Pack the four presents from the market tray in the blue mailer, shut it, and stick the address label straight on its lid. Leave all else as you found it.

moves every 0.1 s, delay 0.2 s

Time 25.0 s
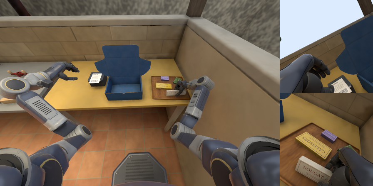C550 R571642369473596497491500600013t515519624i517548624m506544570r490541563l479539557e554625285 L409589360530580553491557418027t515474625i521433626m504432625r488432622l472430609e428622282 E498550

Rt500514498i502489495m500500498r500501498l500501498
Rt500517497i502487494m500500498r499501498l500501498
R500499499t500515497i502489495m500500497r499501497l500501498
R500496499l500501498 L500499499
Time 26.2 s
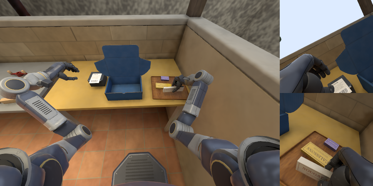C550 R560629370473596498491500600010t515521625i519547624m506545563r490542556l478542552e550623288 L408589360530580553491557418027t515474625i521433626m504432625r488432622l472430609e428622281 E498550

R454480504t503517496i502484492l500500499e481493507
R453480504t504517496r500501499
R453481504i503486494
R453482503500499500500t503519496
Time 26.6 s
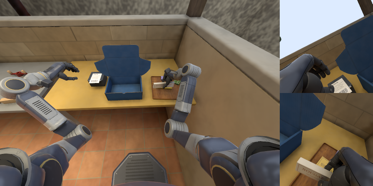C550 R539621372473596497490500599010t515521625i517546624m506545563r490543556l478542551e543620291 L408589359530580553491557418027t515474625i521433626m504432625r488432622l472430609e428622281 E498550

R453483503
R453484504
R453484504
R453484503
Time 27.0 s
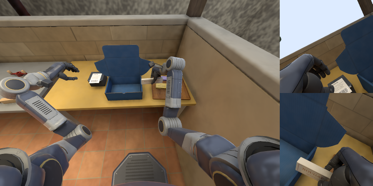C550 R517613374473596497489500599010t515521625i517546624m506545563r490543556l478542551e535616294 L408589359530580553491557418027t515474625i521433626m504432625r488432622l472430609e428622281 E498550

R454488502
R456495501500499501500
R460505499
R464518495
